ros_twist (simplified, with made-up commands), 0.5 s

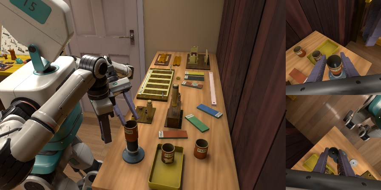R 355 -232 220, 0 0 -100, -48 88 0, 31. L 423 -120 201, 47 -61 -64, -79 -61 0, 47. Base. Camera 538 -739 705, -8 84 -53, 100 7 -4

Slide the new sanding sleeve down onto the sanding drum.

right_twist: {linear: {x: 0.000, y: 0.000, z: 0.000}, angular: {x: 0.00, y: 0.00, z: 0.00}}
right_gripper: {position: 0.027}
left_twist: {linear: {x: 0.000, y: 0.000, z: -0.028}, angular: {x: 0.00, y: 0.00, z: 0.00}}
left_gripper: {position: 0.044}
cmd_vel: {linear: {x: 0.000, y: 0.000}, angular: {z: 0.000}}
